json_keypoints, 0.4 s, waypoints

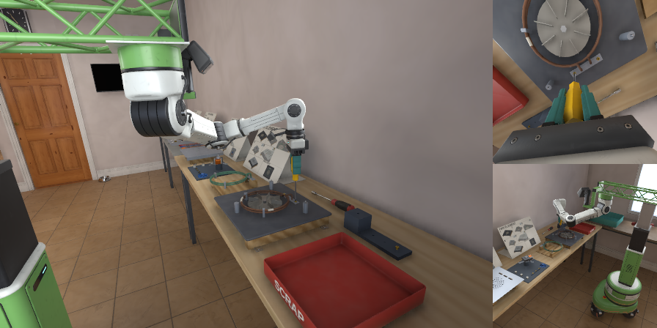R 788 68 183, 2 0 -100, 38 92 1, 27. Base. Camera 281 -658 479, 37 88 -29, 91 -40 -5
{"arm": {"points": [785.2, 67.8, 302.8, 779.1, 46.0, 182.7, 796.9, 89.1, 183.0]}, "base": [0.0, 0.0, 0.000]}

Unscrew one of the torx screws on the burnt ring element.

{"arm": {"points": [787.0, 66.4, 301.0, 794.3, 59.1, 181.0, 783.4, 76.4, 181.0]}, "base": [-0.1, 0.2, 0.000]}
